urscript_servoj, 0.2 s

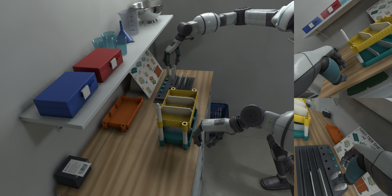R joints 73 77 -50 98 83 -53 -3, 717 -512 169, 0 0 -100, 94 34 0, 33, tips 21 31 153, 34 85 155, 9 85 155. L joints 77 72 -65 125 35 -44 50, 678 266 152, 27 -8 -96, -91 30 -28, 21, tips 21 -38 153, 33 -78 154, 9 -79 155. Torso joints 451. Base. Camera 869 963 883, 4 -83 -55, -99 3 -12
servoj([1.2825, 1.3380, -0.8664, 1.7029, 1.4468, -0.9259, -0.0544]) # right
rq_move(183) # right
set_thumb([0.021, 0.031, 0.153]) # right
set_index([0.034, 0.085, 0.155]) # right
set_middle([0.009, 0.085, 0.155]) # right
servoj([1.3444, 1.2652, -1.1413, 2.1800, 0.6172, -0.7682, 0.8726]) # left
rq_move(211) # left
set_thumb([0.021, -0.038, 0.153]) # left
set_index([0.033, -0.078, 0.154]) # left
set_middle([0.009, -0.079, 0.155]) # left
set_torso([0.451])
set_base([0.000, 0.000, 0.0000])

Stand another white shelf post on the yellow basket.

servoj([1.2703, 1.3392, -0.8693, 1.6941, 1.4492, -0.9128, -0.0663]) # right
set_index([0.034, 0.084, 0.155]) # right
servoj([1.3446, 1.2652, -1.1414, 2.1801, 0.6174, -0.7693, 0.8724]) # left
rq_move(210) # left
